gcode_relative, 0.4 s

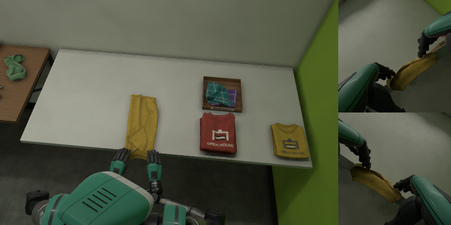R 500 -51 773, 83 18 -52, 51 11 85, 92, tips 15 -9 124, 22 98 127, 5 98 125, -13 103 122, -28 101 104. L 496 76 773, 83 -19 -53, -51 12 -85, 92, tips 15 9 124, 21 -99 126, 4 -98 126, -13 -103 122, -27 -101 104. Base. Camera -199 -185 2262, 57 3 -82, 9 -100 2

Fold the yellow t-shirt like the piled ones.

T1 G91 G1 X11.8 Y4.6 Z5.8 A1.9 B-8.0 C1.4 S93.7
T1 M100 (index) -0.3 5.4 -2.1
T1 M100 (middle) -0.6 3.9 -0.2
T2 G91 G1 X11.5 Y0.7 Z6.1 A-1.9 B-8.2 C-1.2 S93.9
T2 M100 (index) 0.0 -3.7 -1.4
T2 M100 (middle) -0.1 -5.0 -1.0
